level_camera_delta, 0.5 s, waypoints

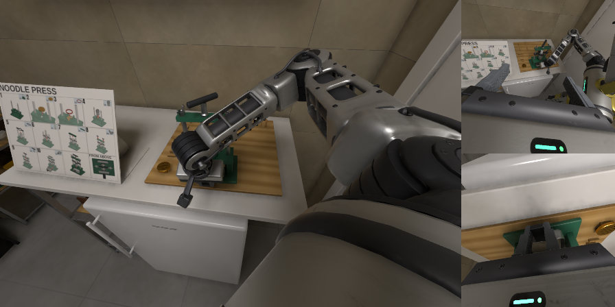R -74 416 317, 1 94 35, -100 -1 5, 23. L -372 -91 9, 45 49 75, 86 0 -51, 110. Base. Head -42 43. Camera 467, 0 68 73, 100 0 0

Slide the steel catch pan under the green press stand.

R500501500500500500536 L500500500 B500500500
